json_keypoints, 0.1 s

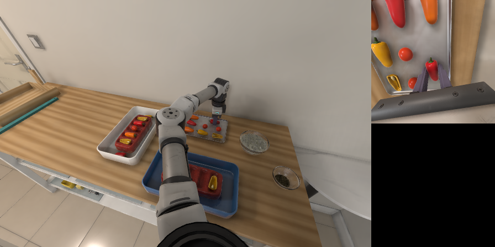R 902 32 -8, 0 0 -100, 99 11 0, 25. Base. Head 16 43. Camera 250 22 561, 70 20 -68, 27 -96 0
{"arm": {"points": [902.1, 32.3, 111.7, 879.6, 29.4, -8.2, 923.8, 34.2, -8.4]}, "base": [0.0, 0.0, 0.000], "head": [0.273, 0.749]}

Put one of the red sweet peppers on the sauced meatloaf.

{"arm": {"points": [900.7, 33.1, 127.7, 880.1, 29.5, 7.6, 923.0, 34.2, 7.9]}, "base": [-0.1, 0.2, 0.000], "head": [0.272, 0.749]}
